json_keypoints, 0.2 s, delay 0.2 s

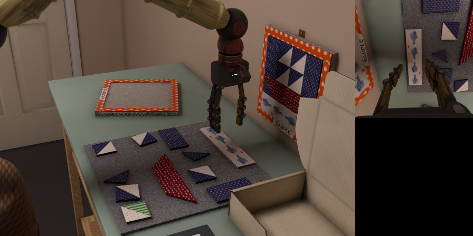R 751 22 91, 2 -1 -100, -100 -9 -2, 66. Base. Camera 271 -937 653, 29 84 -46, 95 -32 0
{"arm": {"points": [748.9, 23.0, 211.2, 793.6, 25.6, 91.9, 708.0, 18.1, 90.6]}, "base": [0.0, 0.0, 0.000]}

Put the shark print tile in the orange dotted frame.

{"arm": {"points": [747.4, 21.7, 165.0, 792.0, 24.1, 45.6, 706.4, 17.1, 44.4]}}
